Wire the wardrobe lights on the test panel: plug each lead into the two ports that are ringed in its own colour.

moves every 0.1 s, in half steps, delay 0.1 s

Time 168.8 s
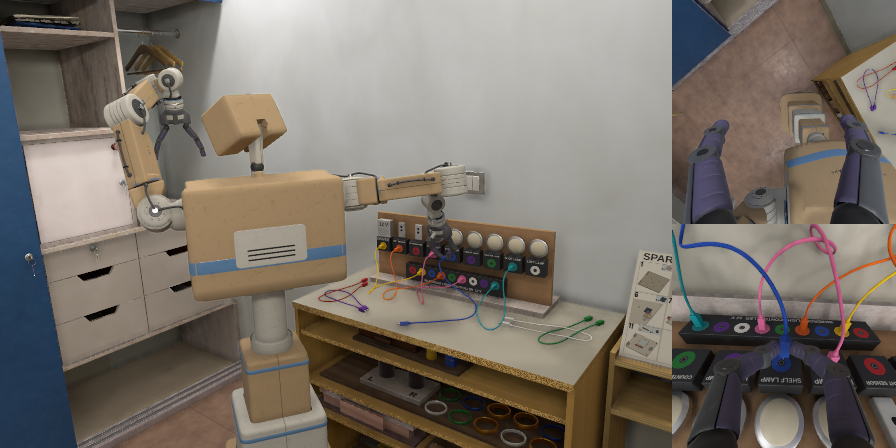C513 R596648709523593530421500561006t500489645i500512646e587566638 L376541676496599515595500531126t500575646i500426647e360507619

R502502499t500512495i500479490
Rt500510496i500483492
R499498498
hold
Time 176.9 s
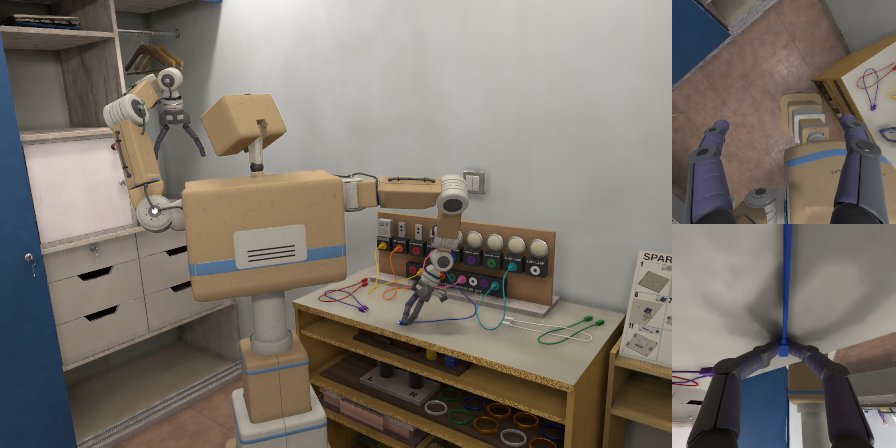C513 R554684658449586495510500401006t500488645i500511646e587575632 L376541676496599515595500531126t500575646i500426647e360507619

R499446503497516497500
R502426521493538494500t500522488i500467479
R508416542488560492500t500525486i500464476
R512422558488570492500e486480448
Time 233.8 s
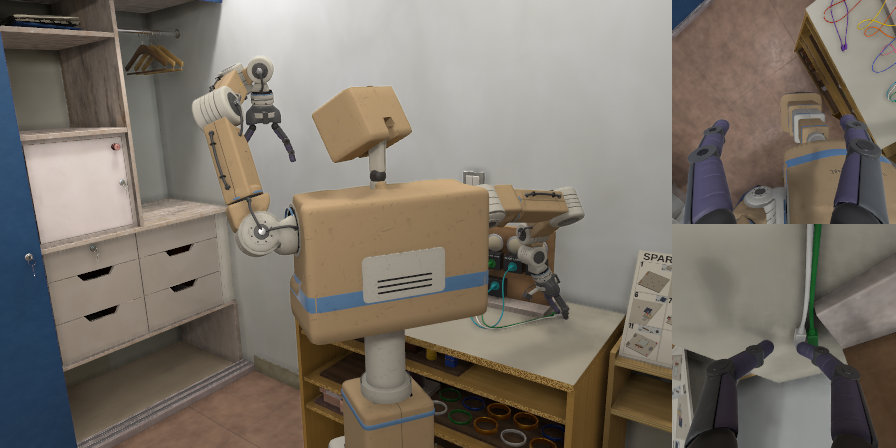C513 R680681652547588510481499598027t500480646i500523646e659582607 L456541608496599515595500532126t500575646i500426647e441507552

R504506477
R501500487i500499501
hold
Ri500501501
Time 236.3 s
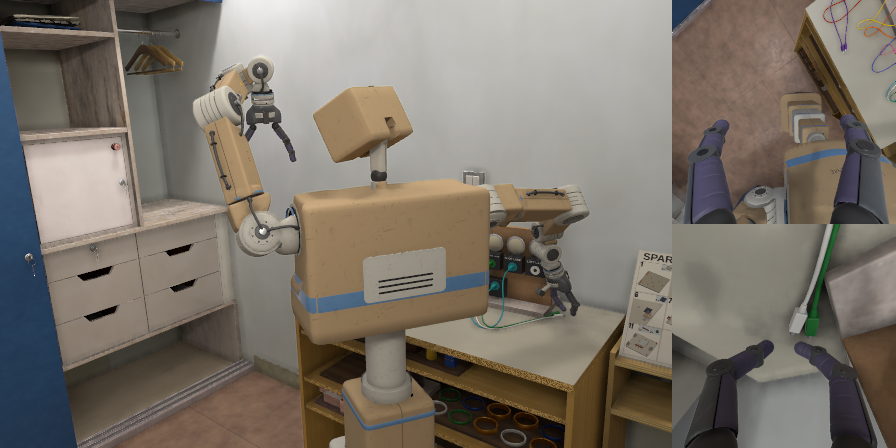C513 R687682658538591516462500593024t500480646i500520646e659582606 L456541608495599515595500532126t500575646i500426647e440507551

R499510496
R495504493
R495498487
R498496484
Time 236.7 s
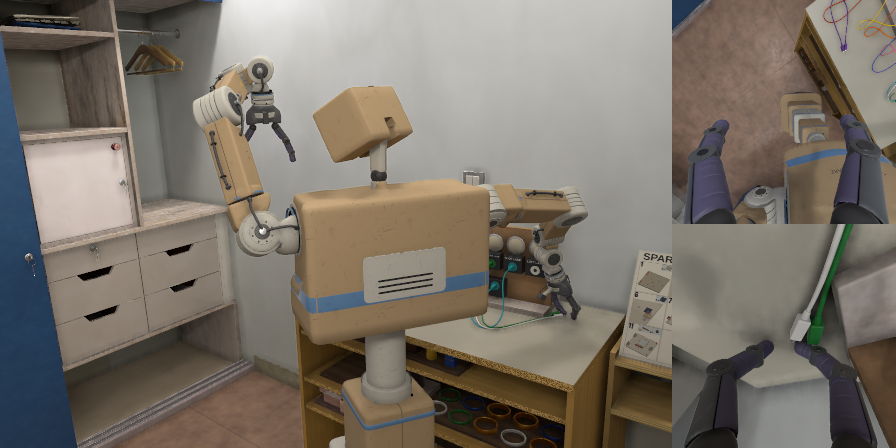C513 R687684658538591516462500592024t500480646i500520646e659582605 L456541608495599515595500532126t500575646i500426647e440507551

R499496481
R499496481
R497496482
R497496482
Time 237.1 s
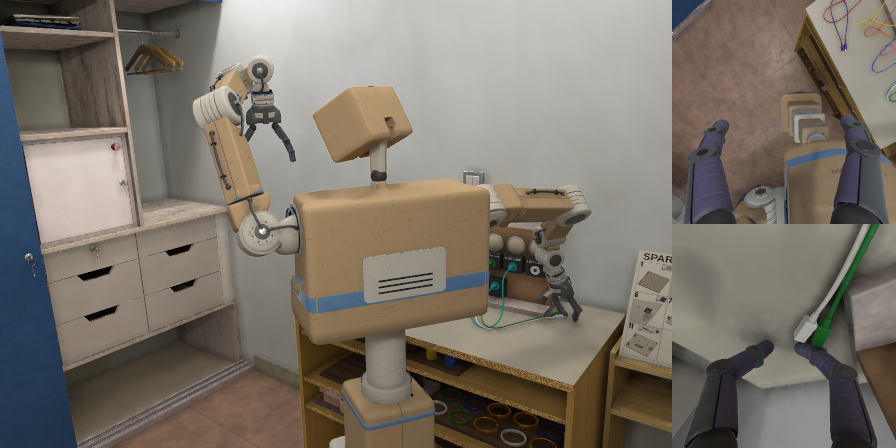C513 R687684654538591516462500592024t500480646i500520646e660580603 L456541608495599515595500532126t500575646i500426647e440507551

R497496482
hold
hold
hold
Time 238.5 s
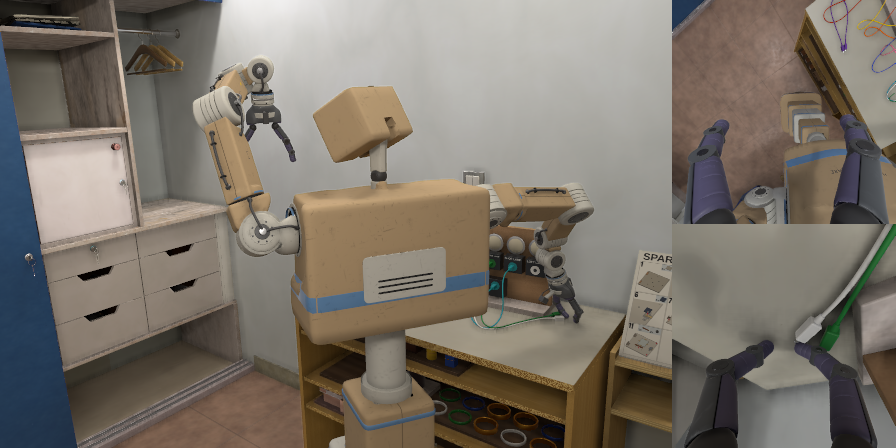C513 R686684652538591515464500593024t500480646i500520646e660581604 L456541608495599515595500532126t500575646i500426647e440507552

R484494509500532496500
R478496504500536496500
R476496499500536496500
R474498493500534494500e475518536
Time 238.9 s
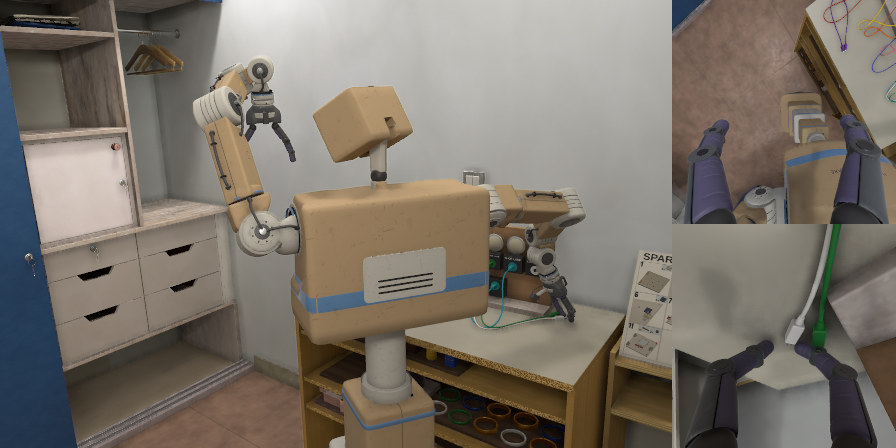C513 R682684654543590504490500600024t500480646i500520646e656585609 L456541609495599515595500532126t500575646i500426647e440507552

R476498493500532494500
R476496494500530496500
R483496494501522497500
R487496494499516498500
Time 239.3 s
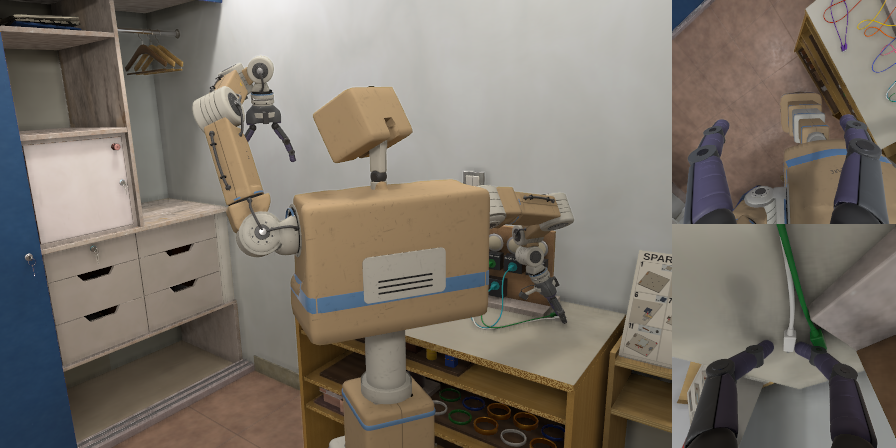C513 R678684653546589496510500600024t500480646i500520646e652588615 L456541608495599515595500532126t500575646i500426647e440507551

hold
hold
hold
hold
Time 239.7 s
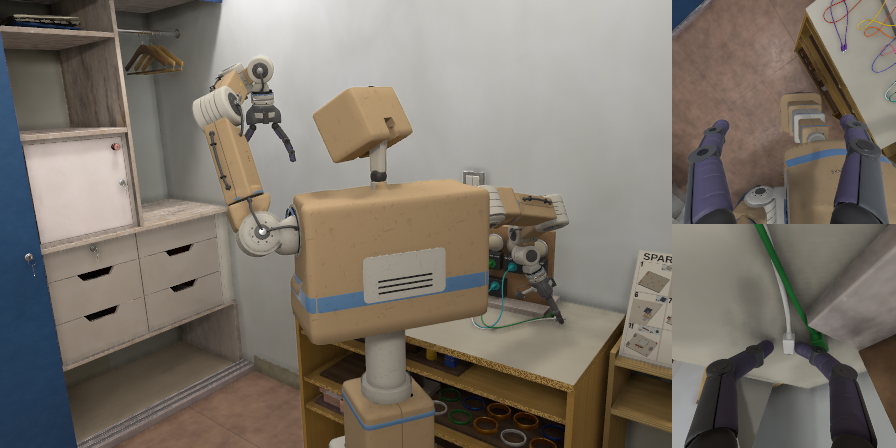C513 R677684652546589493515500599024t500480646i500520646e651589616 L456541608495599515595500532126t500575646i500426647e440507551

R495500504501492502500t500501500
R492502507501484502500t500505498i500493498
R493500505t500514495i500481493
Rt500522490i500469485
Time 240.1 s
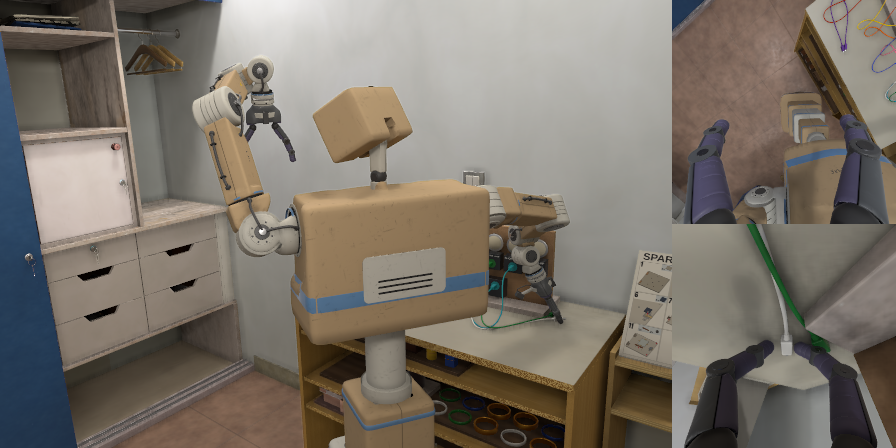C513 R676684654546589496508500600018t500482645i500517645e652589615 L456541608496599515595500532126t500575646i500426647e440507551

R499498498500498500500t500524488i500467481
Rt500518491i500475486
Rt500520491i500474486
Ri500473485
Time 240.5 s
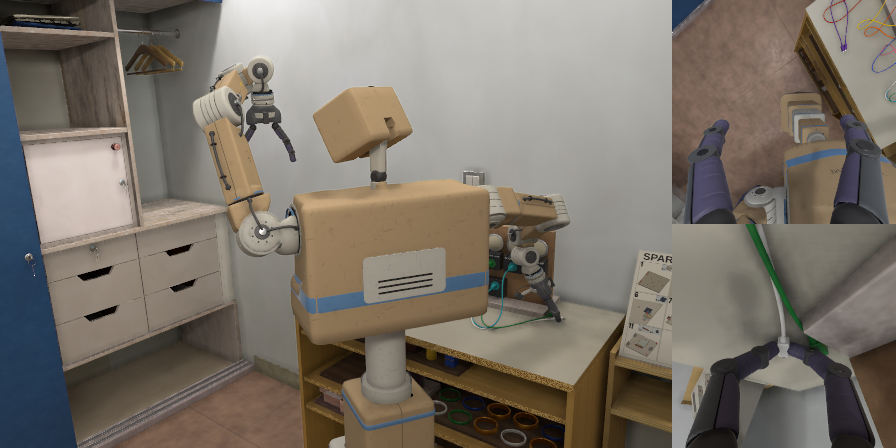C513 R676685654546589496507500600007t500487644i500511644e652588615 L456541608495599515595500532126t500575646i500426647e440507551

Rt500520490i500472484
R499496498
Rt500521489i500470483
R498492494i500469482
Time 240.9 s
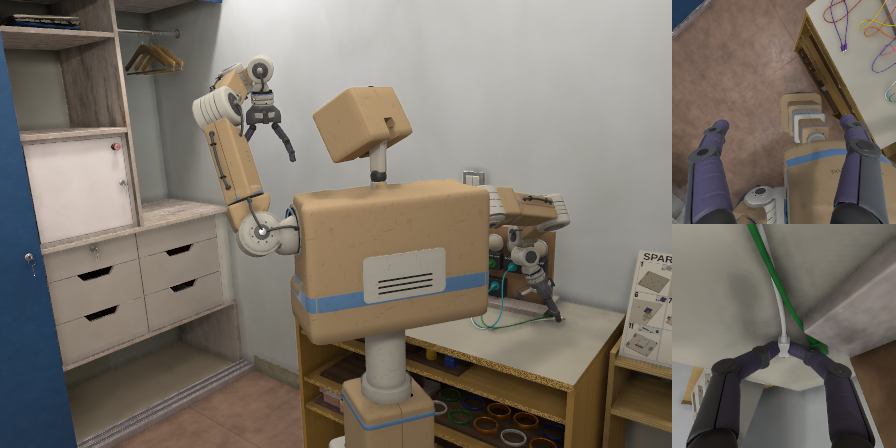C513 R676685654546589496507500600007t500488644i500511644e652588615 L456541608495599515595500532126t500575646i500426647e440507551

R490482480t500522488i500469481
R484468465503498501500
R480454450501496504500
R479438446500486506500
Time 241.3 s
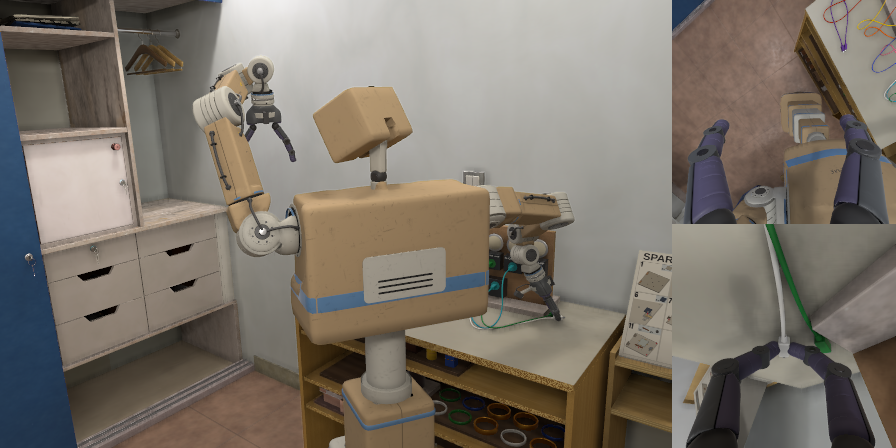C513 R674679648545589498505499600007t500488644i500511644e657583610 L456541608495599515595500532126t500575646i500426647e440507551

R480420454499466509500
R476404471499446509500
R467400503500436506500
R457400532505432502500
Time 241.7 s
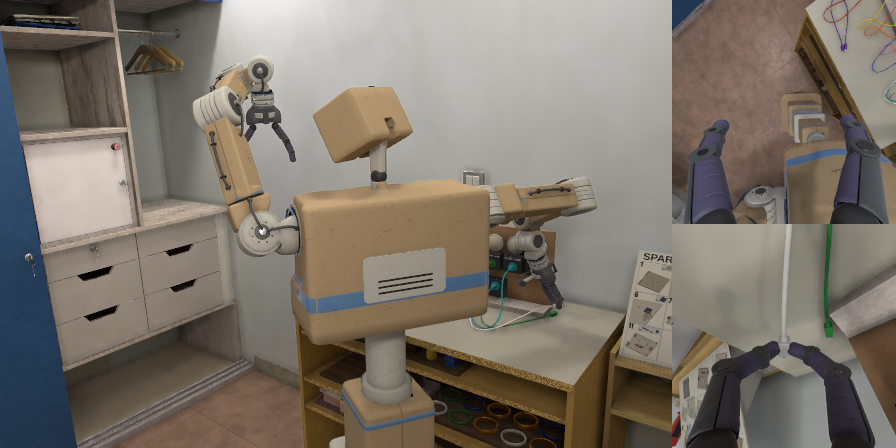C513 R669663642539591510477499597007t500488644i500511644e664570594 L456541608495599515595500532126t500575646i500426647e440507551

R445408550506432500500
R441422558507434495500
R445444563506440493500
R459470559503452492500
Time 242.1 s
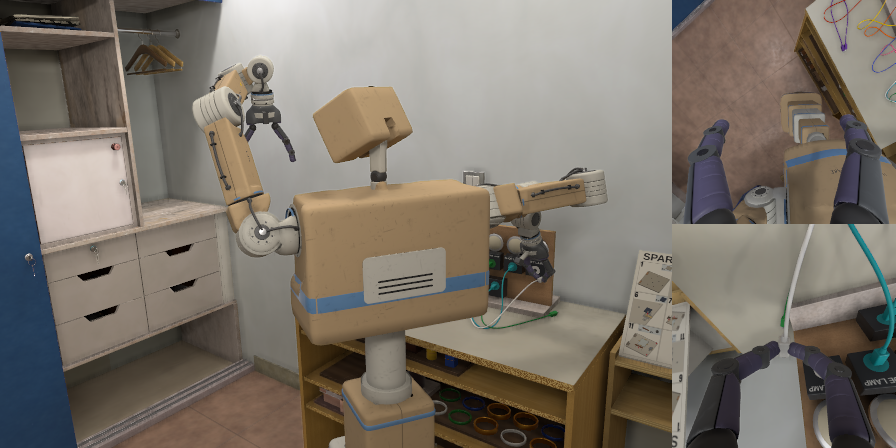C513 R658646654530590532434496575007t500488644i500511644e665567591 L456541608495599515595500532126t500575646i500426647e440507552

R484502541500472494500
R504520520498488494500
R507520508
R505510502
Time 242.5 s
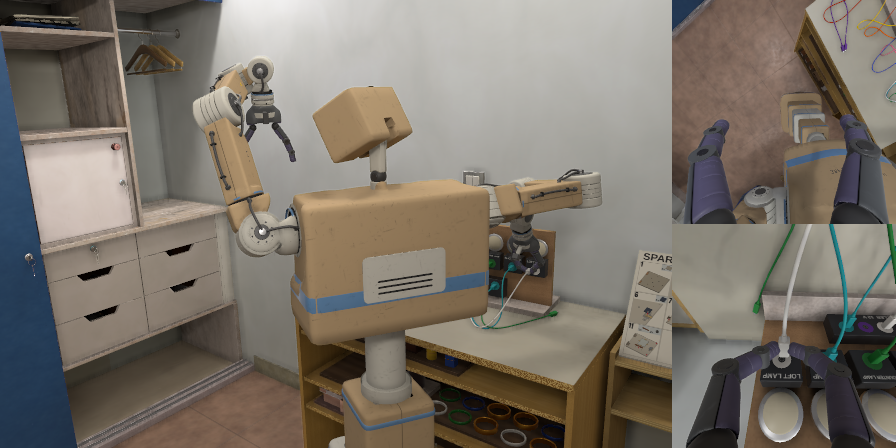C513 R655647662528589536421500561007t500488644i500511644e664569595 L456541609495599515595500532126t500575646i500426647e441507552

R501504502
hold
R499498498
hold
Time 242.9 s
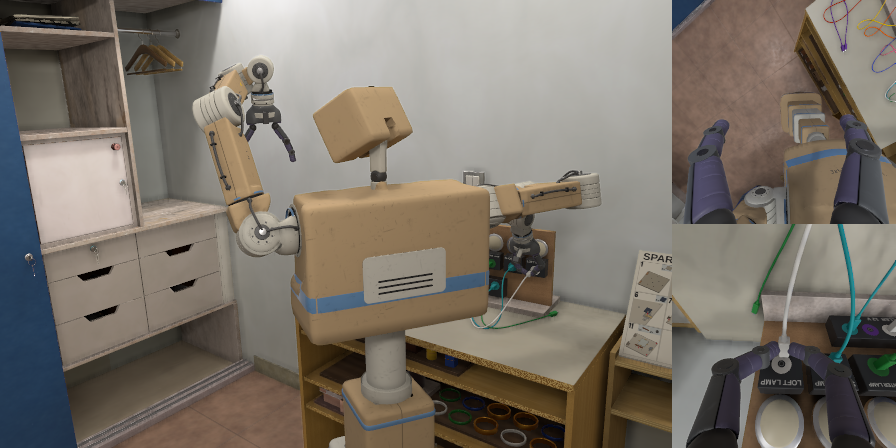C513 R656649663528589537421499561007t500488644i500511644e664570595 L456541608496599515595500532126t500575646i500426647e440507552

hold
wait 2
R509496505496504501500
R516496513494506502500
R515496516496504501500
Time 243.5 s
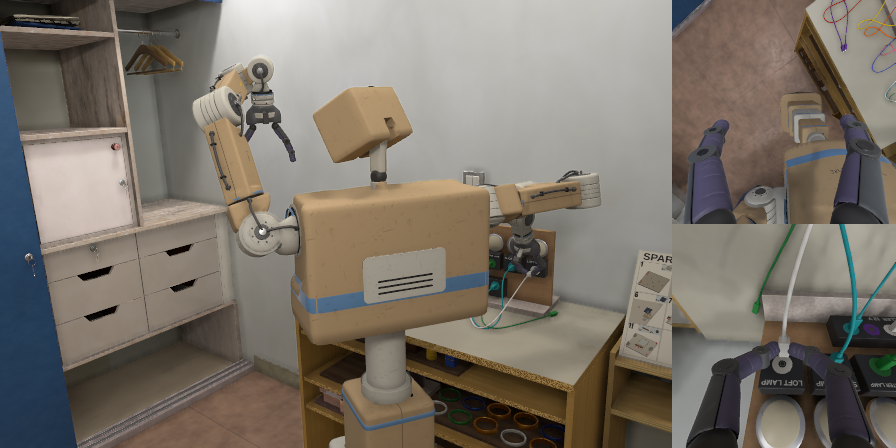C513 R657649664528590534423500563007t500488644i500511644e663571597 L456541608495599515595500532126t500575646i500426647e440507552

R511496513
R507496508
R505496507
R505496507
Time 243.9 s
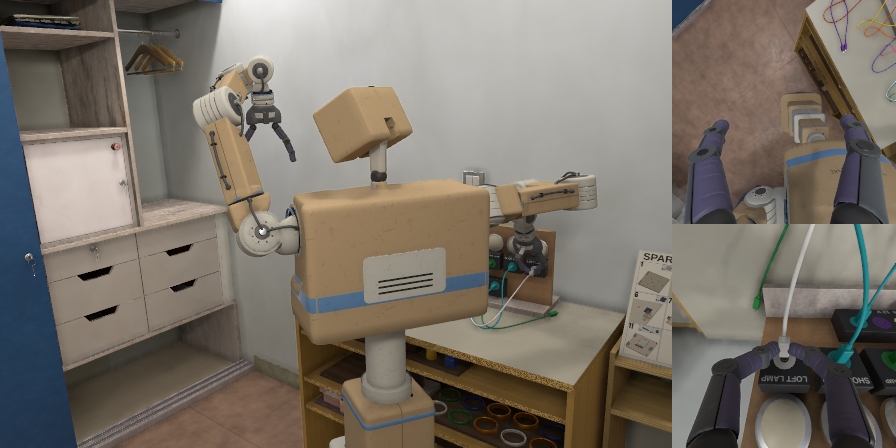C513 R660649667528590533423500564007t500488644i500511644e663571598 L456541608495599515595500532126t500575646i500426647e440507551

R504496505
R504496505
R506496504
R507498506
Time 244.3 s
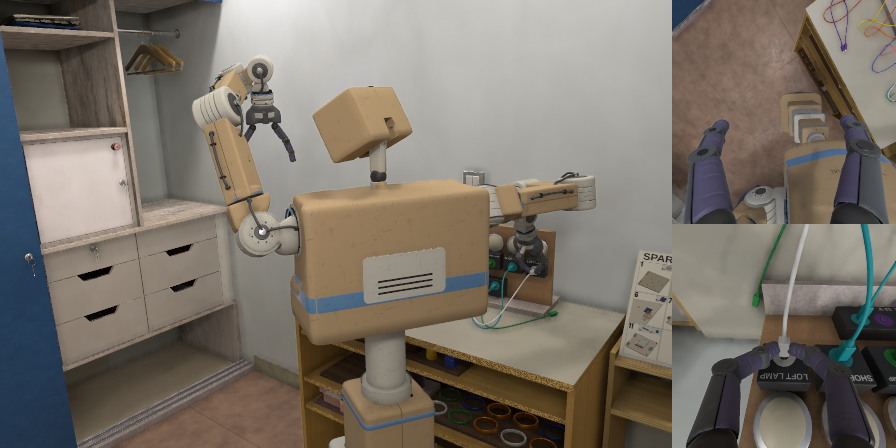C513 R660649668528590533423500564007t500488644i500511644e663572599 L456541608496599515595500532126t500575646i500426647e441507552

R507498506
R508498510
R512498515
hold
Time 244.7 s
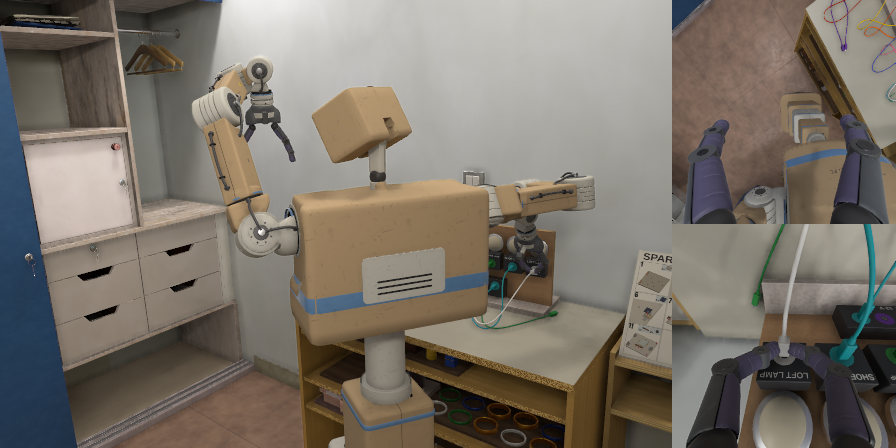C513 R661649669527590533423501563006t500488644i500511644e662572600 L456541608496599515595499532126t500575646i500426647e441507552

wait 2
R507498506
hold
R509498507
R511500511
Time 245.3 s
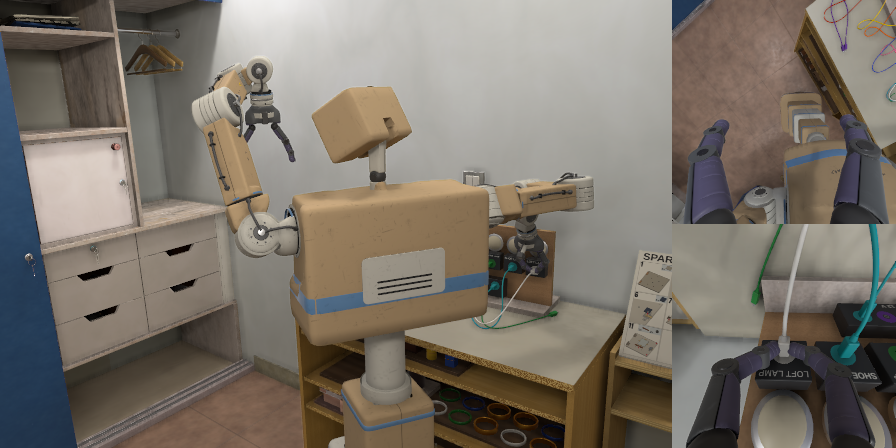C513 R661649670528590533423501563006t500488644i500511644e662572600 L456541608496599515595499532126t500575646i500426647e441508552

hold
hold
hold
R506498504t500517492i500476487
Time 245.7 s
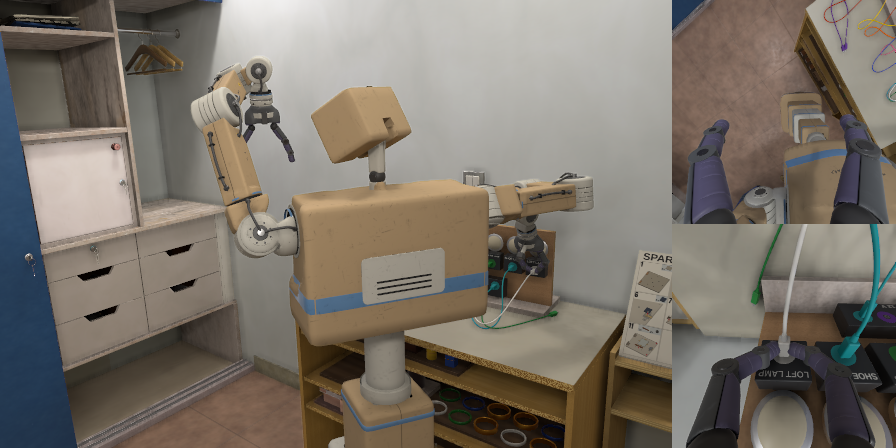C513 R661649670528591532423501563006t500488644i500511644e662572600 L456541608496599515595499532126t500575646i500426647e441508552

R502498499t500506498i500491497
R501498497t500499500i500501500
R500498496t500497500i500503500
R498498494i500502500
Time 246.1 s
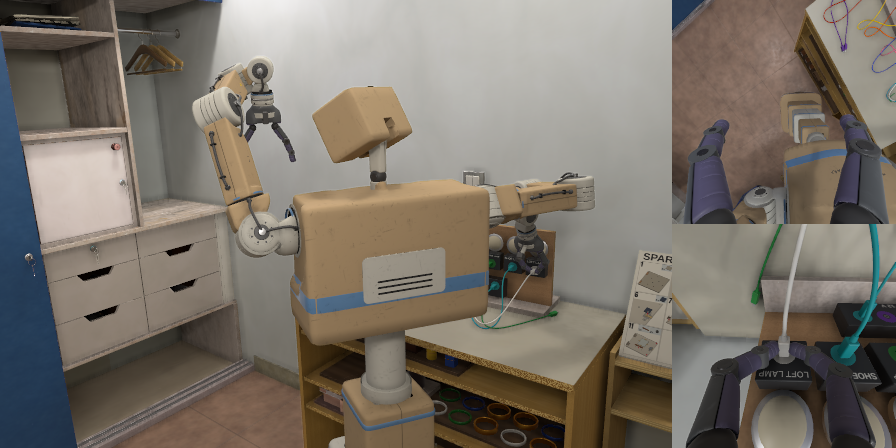C513 R661649669528590533423500564011t500486644i500513644e662572599 L456541609495599515595500532126t500575646i500426647e441507552

R496496491500498500500
R488480475503488503500
R482466454506476504500t500501502i500505502
R496474424501458497500i500505502
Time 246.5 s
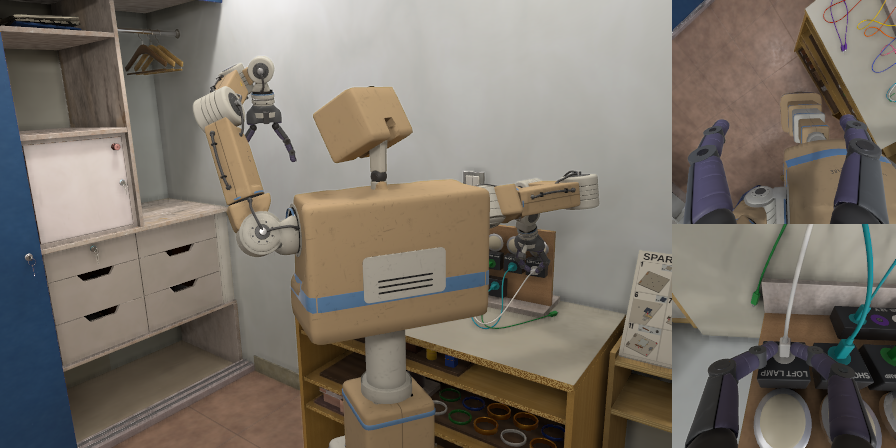C513 R659645663522590538416498554015t500485645i500516645e665568592 L456541609495599515595500532126t500575646i500426647e440507551

R512500405498444490500
R520536415498454490500t500504500
R520566436500470494500t500503499i500496499
R507594476502482499500t500511495i500483494
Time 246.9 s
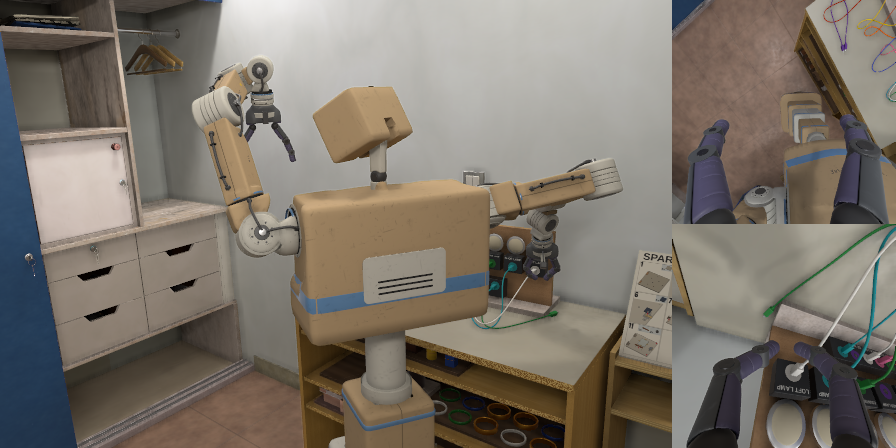C513 R663653649517589543404505529014t500488646i500519646e666559576 L456541608496599515595499532126t500575646i500426647e440507552

R494606511505488502500t500502500i500496500
R478604537510490503500i500499502
R468594549513490501500t500496503i500502503
R474570536512492502500i500498501
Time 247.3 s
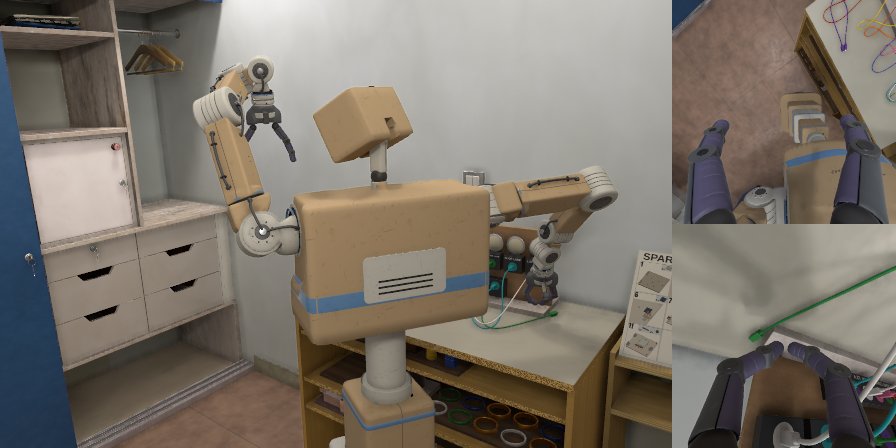C513 R659677656511586550402502520006t500490646i500513646e666570588 L456541609495599515595500532126t500575646i500426647e440508552

R485548517507494502500t500504499i500494498
R493532505504496500500t500513494i500482491
R496518500t500503499i500496499
Rt500496501i500502502
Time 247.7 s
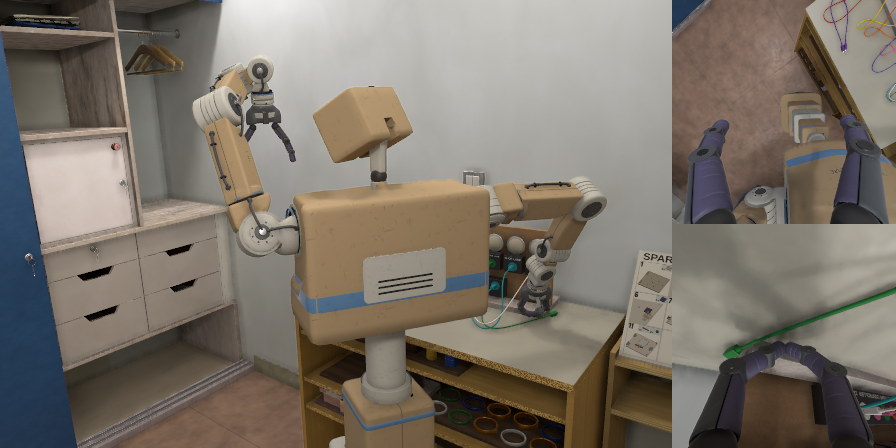C513 R657684658510585552402501517000t500494644i500507644e664575595 L456541608496599515595500532126t500575646i500426647e440507551

hold
Rt500497501
hold
R500498496
R510498483501498502500
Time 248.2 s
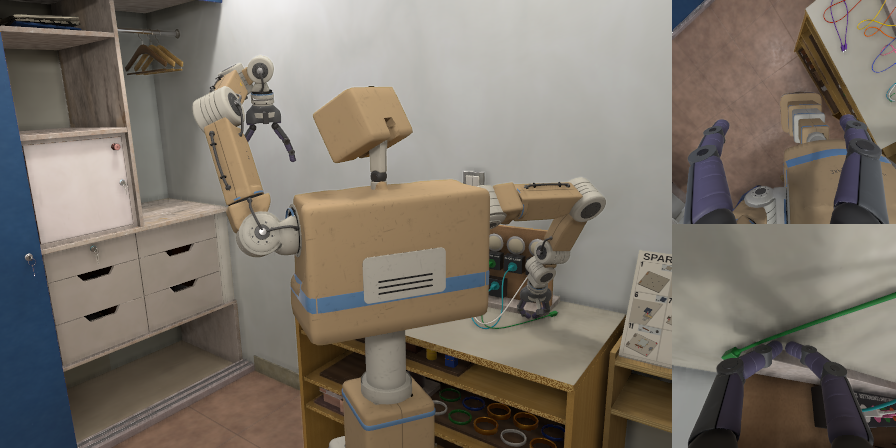C513 R657684658510585552402501518003t500490646i500509646e664575595 L456541608495599515595500532126t500575646i500426647e440507552

R519496467
R524496456
R522496453
R518496452
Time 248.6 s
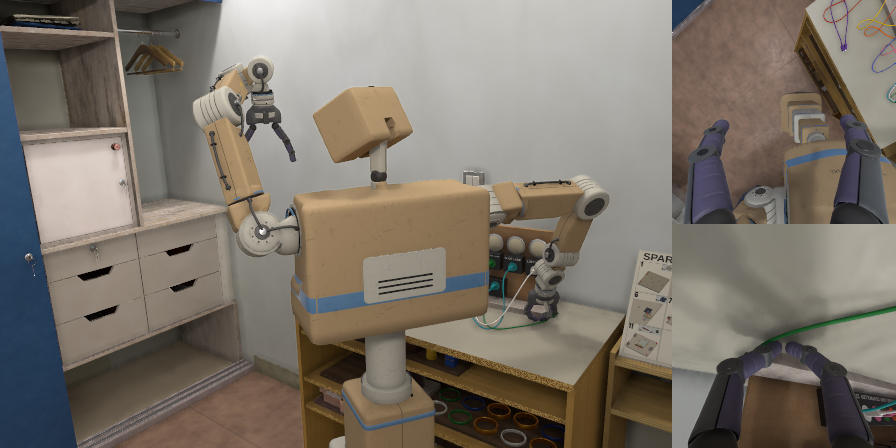C513 R662684650509585552401500517003t500490646i500509646e665573591 L456541608495599515595500532126t500575646i500426647e440507552

R518496452
R516498455
R515496457e504494483
R510496466
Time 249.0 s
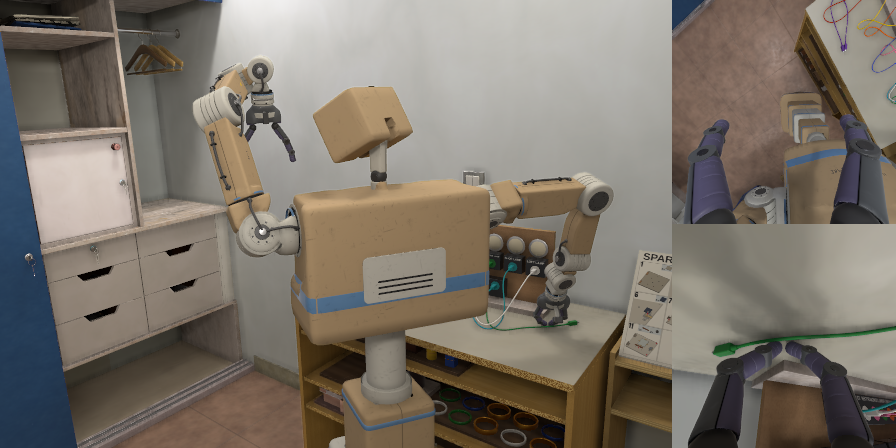C513 R666684640509585552401500517003t500490646i500509646e666570588 L456541608496599515595500532126t500575646i500426647e440507552

R506496476
hold
R500498496
hold
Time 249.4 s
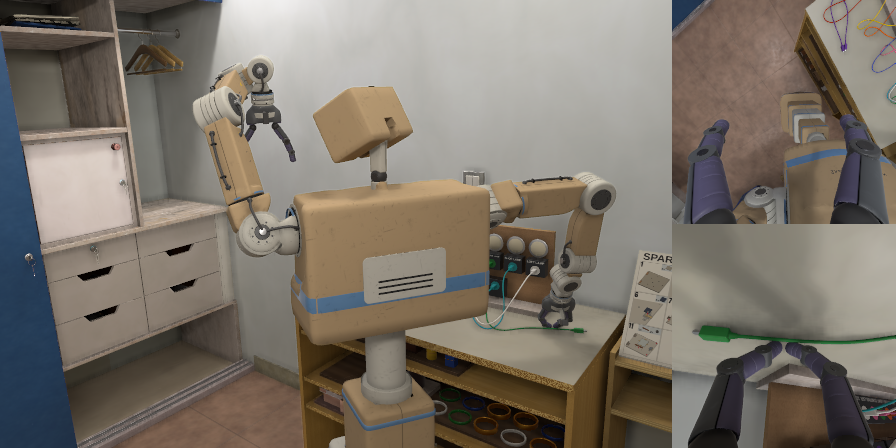C513 R667684638509585552401500517003t500490646i500509646e666570587 L456541608495599515595500532126t500575646i500426647e440507552

hold
R499472496498502501500t500494500i500507500
R499442496496506501500t500490500i500511500
R499412498496506501500
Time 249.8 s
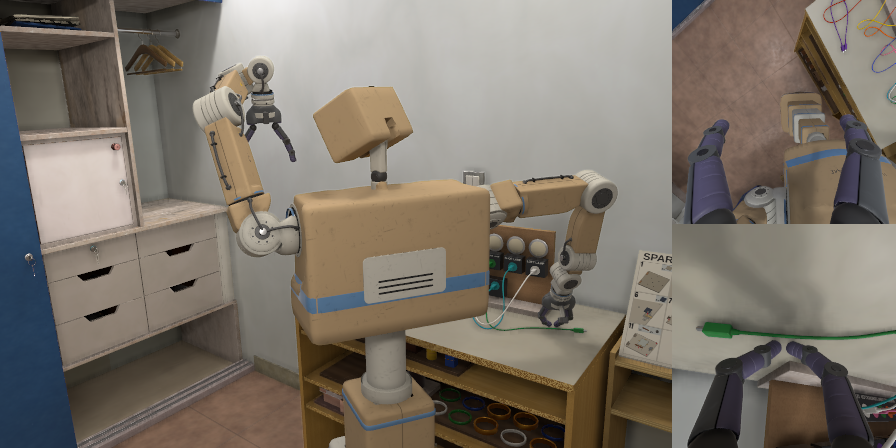C513 R667679638509586551402499519013t500485646i500514646e666565583 L457541608495599515595500532126t500575646i500426647e440507552

R498396501494510502500
R496400501491528510500t500498500
R494420502490546519500
R500434500493560520500
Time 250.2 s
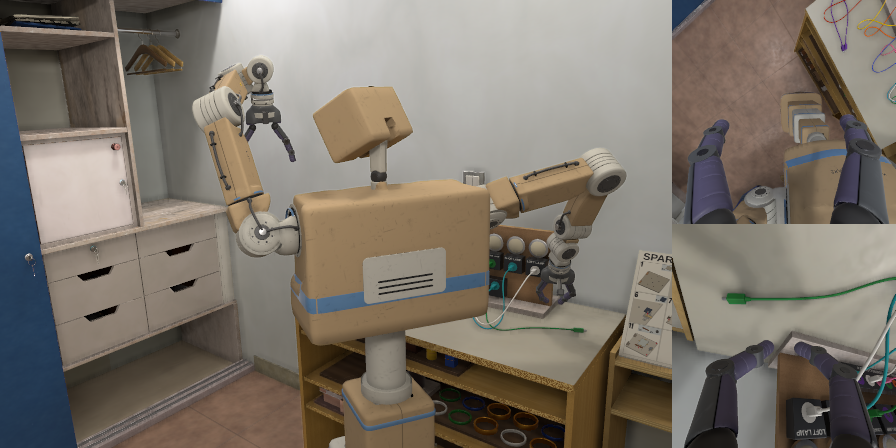C513 R666659638512589544407494537024t500480646i500520646e664552573 L456541608495599515595500532126t500575646i500426647e440507552

R511444496493566516500
R528454489492572512500e497488508
R540468486490576508500
R543496485489578504500
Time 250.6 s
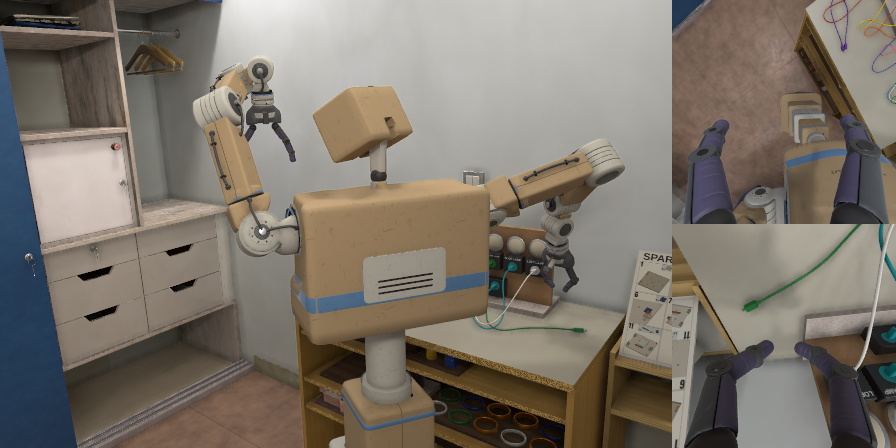C513 R672650636523593530439490579024t500480646i500520646e663548574 L456541608495599515595500532126t500575646i500426647e441507552

R539524484488580503500
R534540489489584500500
R529548493492584497500
R522560491493574494500
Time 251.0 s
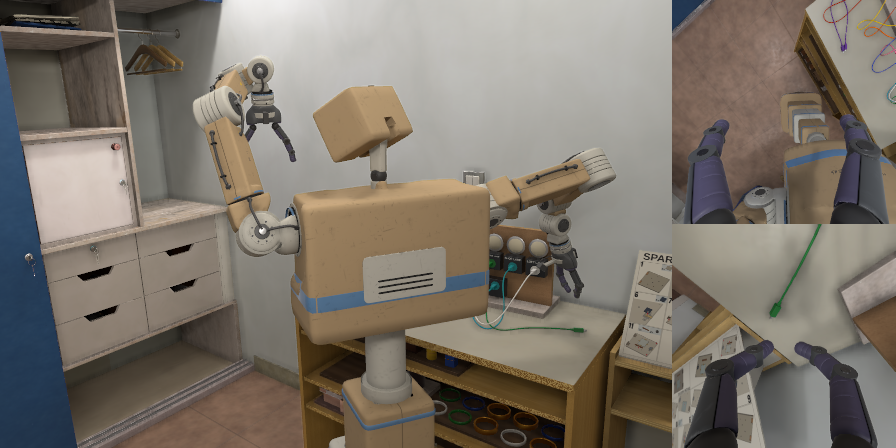C513 R680657634533594505494497600024t500480646i500520646e664558588 L456541609495599515595500532126t500575646i500426647e441507552

R517568489495560493500
R512566491495538493500
R504552494496516495500
R499534496
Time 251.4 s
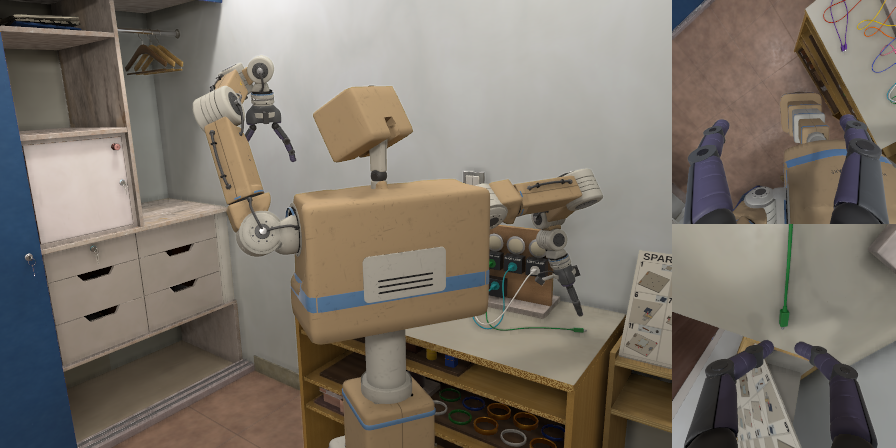C513 R683671632536593491525500597024t500480646i500520646e663571598 L456541608495599515595500532126t500575646i500426647e440507552

R499520498
R499510498
R497504499500502500500
hold
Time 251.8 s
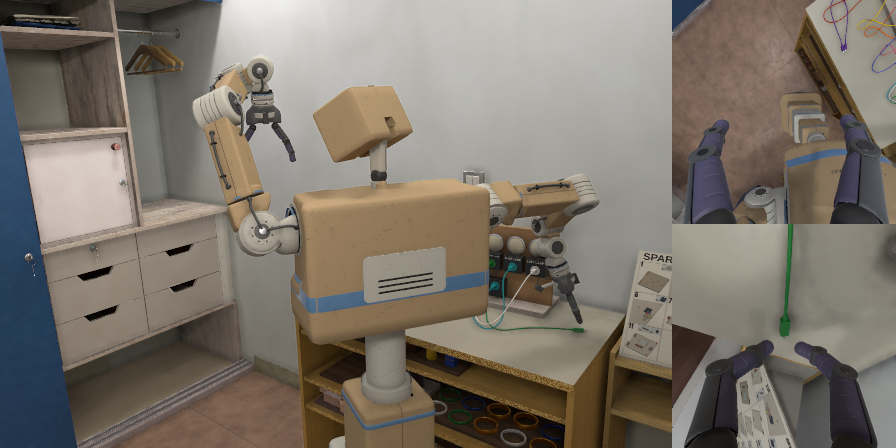C513 R683675632536593490525500597024t500480646i500520646e662574600 L456541608496599515595500532126t500575646i500426647e440507552

hold
hold
hold
R501516497501502497500
R503536497501504497500
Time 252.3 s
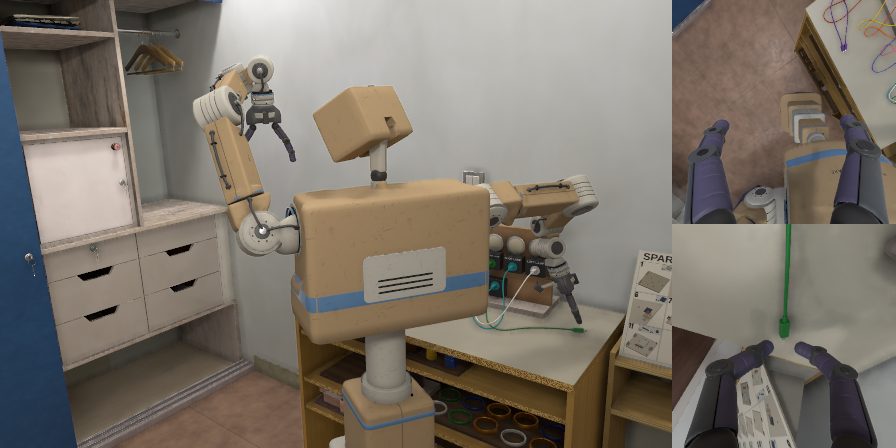C513 R683675632536593490526500597024t500480646i500520646e662575600 L456541608495599515595500532126t500575646i500426647e440507552

R501536497
R499526496
R499516496
R499510498
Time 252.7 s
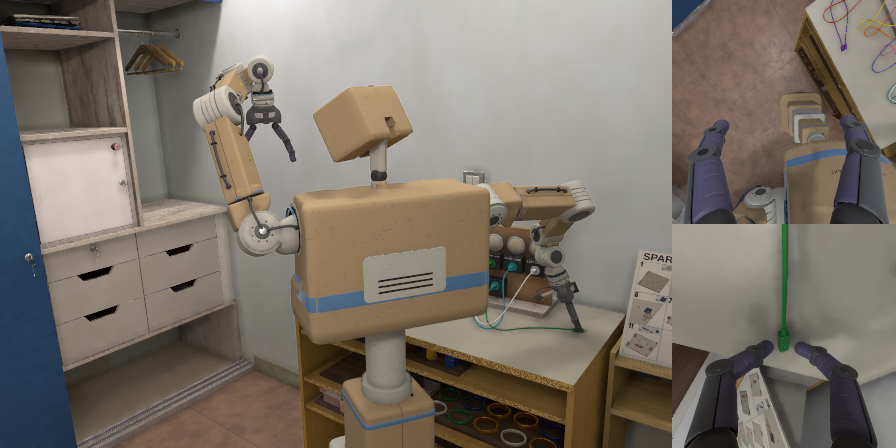C513 R684683632537592489527500596024t500480646i500520646e661579602 L456541609495599515595500532126t500575646i500426647e440507552

hold
hold
Rt500505500i500496500
R499498496
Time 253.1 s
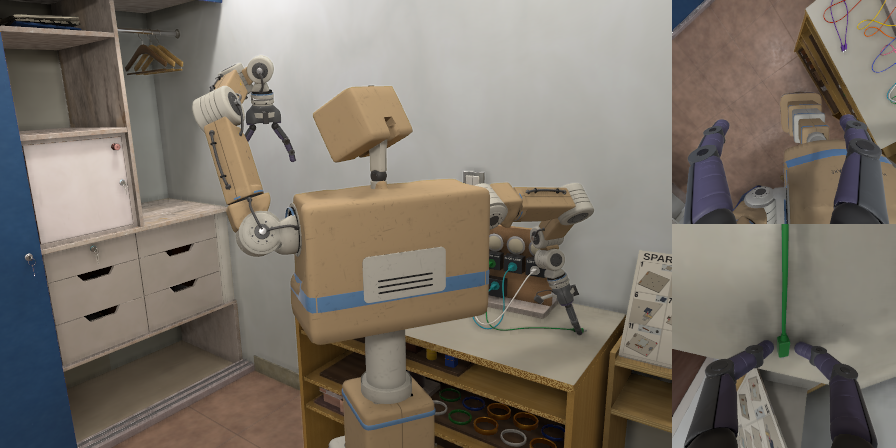C513 R684684632537592490527500596023t500480646i500520646e661580602 L456541608495599515595500532126t500575646i500426647e440507552

Ri500496500
Rt500505500i500495500
Rt500505500
Rt500505500i500495500
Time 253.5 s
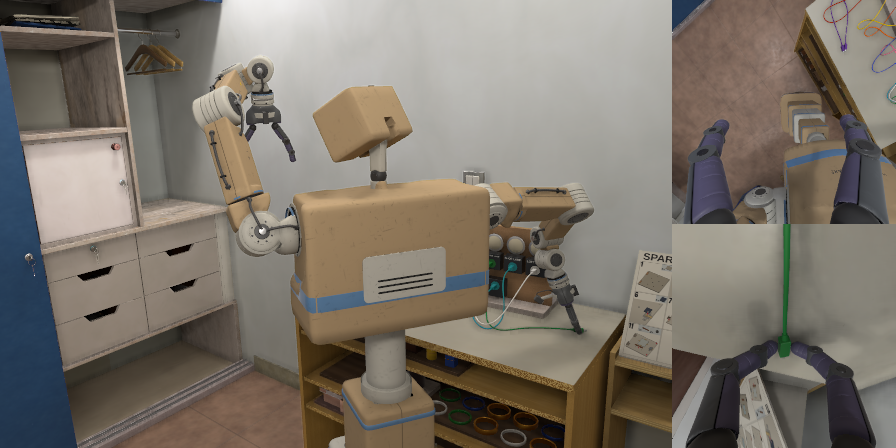C513 R684684632537592489527500596012t500486646i500515647e661580602 L456541608495599515595500532126t500575646i500426647e441507552

Rt500501500i500499500
Rt500510496i500485494
Rt500520489i500472484
Rt500527484i500463476
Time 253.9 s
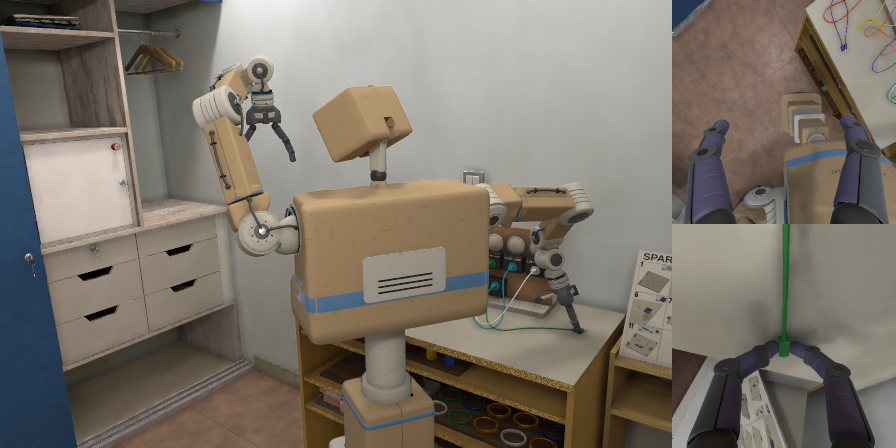C513 R684684632537592490527500596008t500488646i500512646e661580602 L456541608495599515595500532126t500575646i500426647e441507552

Ri500465478
Rt500521489i500472484
Rt500514494i500480491
Rt500511495i500484493
hold
R499492496
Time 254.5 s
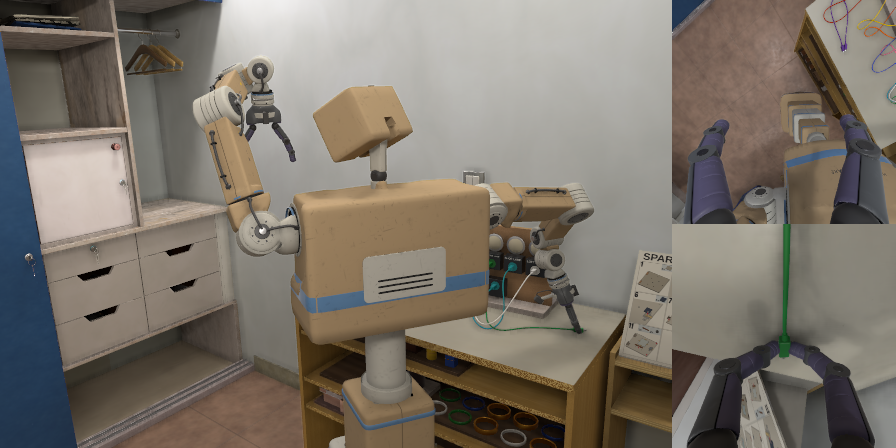C513 R684684632537592490527500596008t500488645i500512646e661580602 L456541608495599515595500532126t500575646i500426647e440507552

R499470496503498501500
R499442498503492501500
R501416497501484504500
R501404497500474506500t500513494i500481491
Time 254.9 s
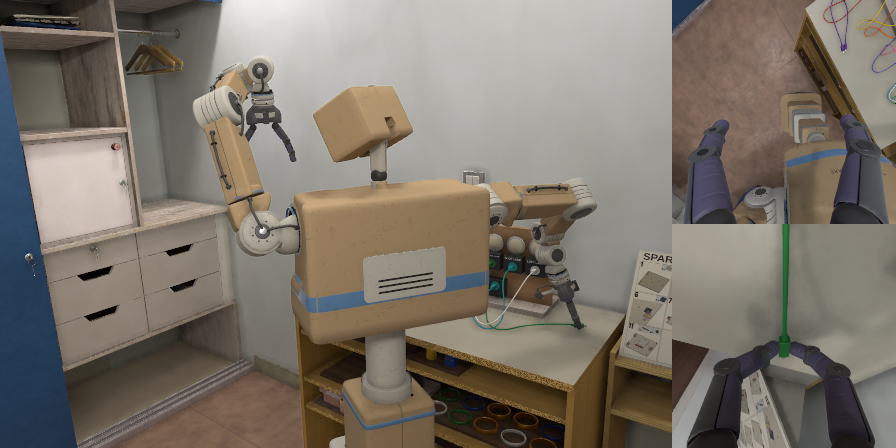C513 R684676632536593492523499597008t500488645i500512646e663571598 L456541608495599515595500532126t500575646i500426647e440507551

R500404496501452508500t500516493i500477489e509420442
R500412496501432508500t500518491i500474486e505420431
R501414497502426506500t500521489i500470483
R504412499505426502500t500523488i500467481
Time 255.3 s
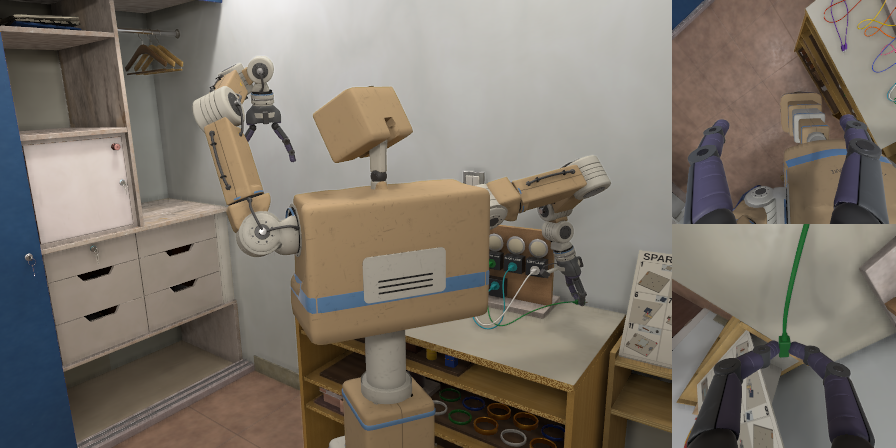C513 R684654632531595509477498597007t500488645i500512645e664553584 L456541608495599515595500532126t500575646i500426647e440507552

R504422499506434500500t500525486i500464478
R501436497507446497500
R499454498506460498500i500465478
R501468497504474499500t500523487i500468481
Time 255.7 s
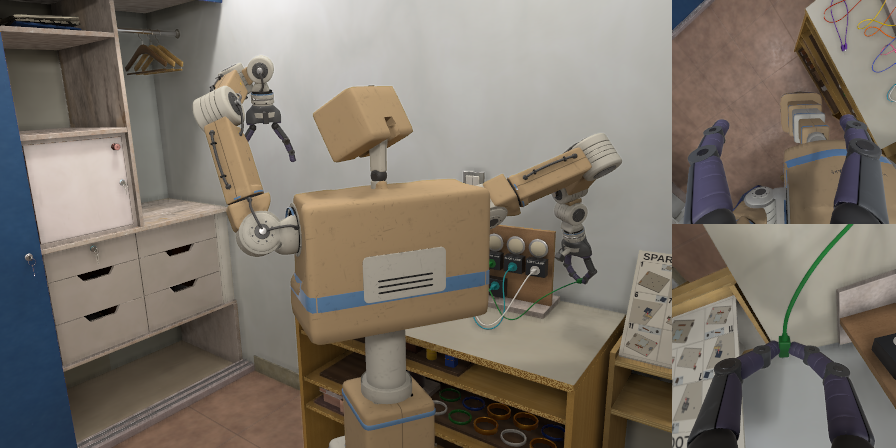C513 R684642633526594524443495582007t500489645i500512645e661543571 L456541608495599515595500532126t500575646i500426647e440507552

R499482498502488499500t500517492i500476488
Rt500511495i500484493
hold
hold
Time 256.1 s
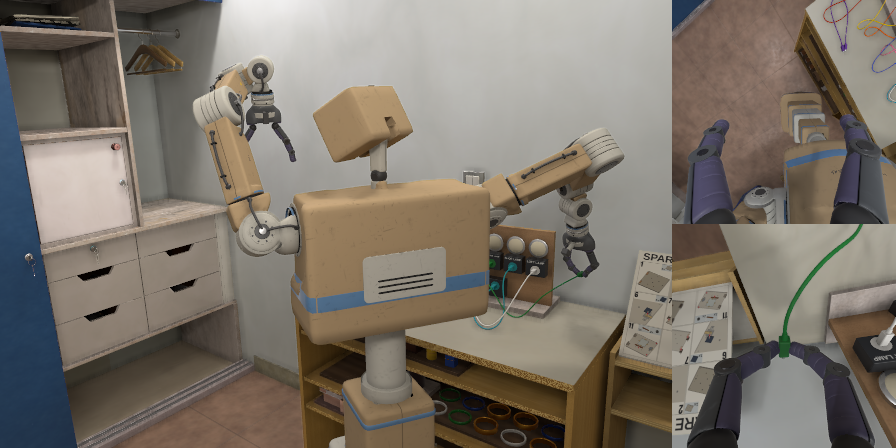C513 R684639633524593527436494577008t500488645i500512646e660542569 L456541608495599515595500532126t500575646i500426647e441507552

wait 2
B503502500
B508505500
B514509500
R496496501 B520512500
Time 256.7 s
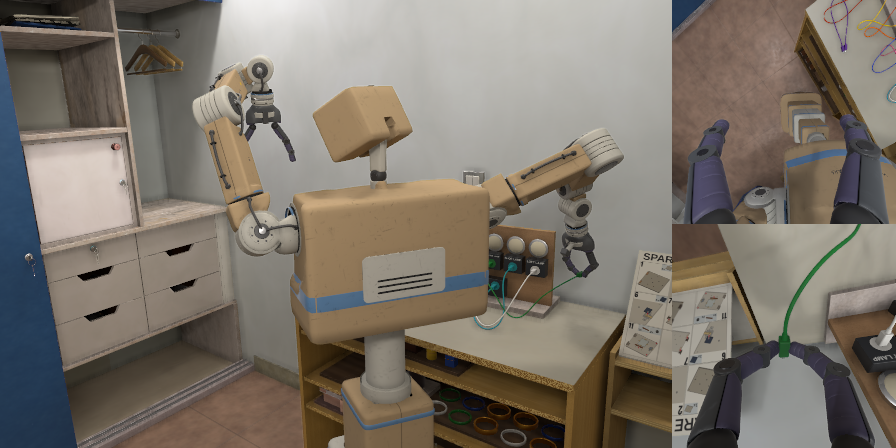C513 R683640634524593527436494577008t500488645i500512646e657542572 L455541609495599515595500532126t500575646i500426647e437507554

R496496501 B526516500
B532519500
B535522500
B540525500
